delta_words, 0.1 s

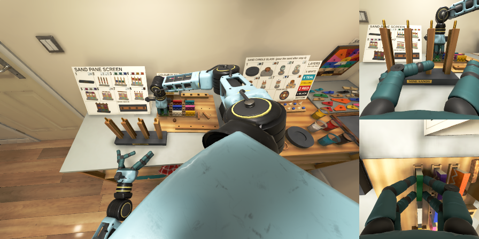R -101 602 479, 1 100 7, 1 -7 100, 9, tips 19 -12 132, 19 14 131, -19 13 132, -19 -13 131. L -224 551 197, 1 -9 100, 100 0 -1, 59, tips 19 92 115, 19 17 113, -19 -73 128, -19 92 115. Base. Head -49 55. Camera 660, 0 82 57, 100 0 0

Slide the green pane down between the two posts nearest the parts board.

R up 10 close 9t500507496i500491495m500488494r500510495 L right 10 down 2 away 4 tipnear 1 cw 1 close 1t500500500i500502494m500500500r500500500 B500500500
